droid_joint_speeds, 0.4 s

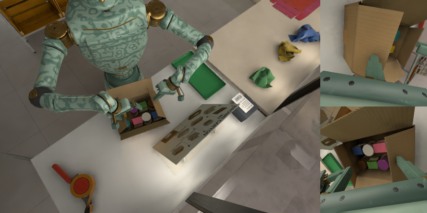R joints 93 30 -72 98 -117 97 37, 522 -45 951, 0 41 -91, -1 -91 -41, 110. L joints 76 50 -62 113 -107 84 32, 478 111 921, 1 -62 -79, -1 -79 62, 0. Torso joints 236. Base. Camera 850 -48 1765, -35 18 -92, 36 93 5

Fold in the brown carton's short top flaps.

[-0.10, -0.18, -0.09, -0.11, -0.11, -0.12, 0.09, 0.00, -0.09, -0.14, -0.08, -0.05, -0.14, -0.12, 0.10, 1.00, 0.000, 0.000, 0.000, 0.000]
